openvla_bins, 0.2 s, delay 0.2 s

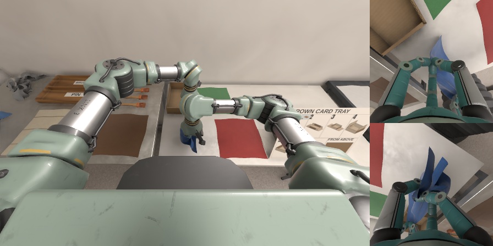R 29 70 619, 0 54 84, -100 -7 4, 14, tips 0 -12 140, -25 -15 125, -1 4 137. L 26 -83 707, 0 54 84, 100 6 -4, 0, tips 0 8 145, 6 -6 145, -6 0 142. Base. Head 0 57. Camera 1495, 0 -54 -84

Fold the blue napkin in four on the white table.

128 128 126 128 128 128 24 128 128 128 128 128 128 128 128 128 128 127 127 128 128 128 48 128 128 128 128 128 128 128 128 128 128 128 128 128 128
